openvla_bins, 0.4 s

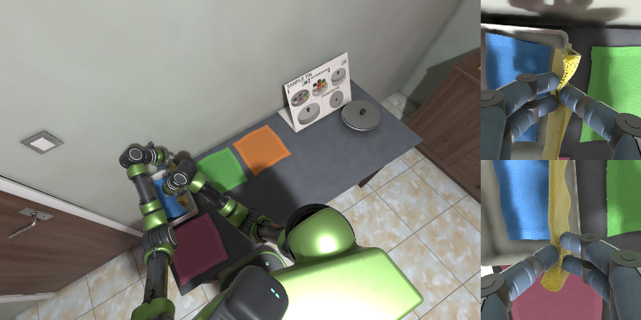R -284 149 1077, -6 32 94, 89 -41 19, 0, tips 0 -10 145, 12 8 147, -12 7 145. L -359 19 1152, 5 27 96, 88 -47 8, 0, tips 0 7 144, 12 -10 145, -12 -8 146. Base. Camera 1980, -10 -45 -89

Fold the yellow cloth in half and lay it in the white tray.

122 143 156 120 135 124 0 128 128 128 128 128 128 128 128 128 121 143 156 122 125 131 0 128 128 128 128 128 128 128 128 128 128 128 128
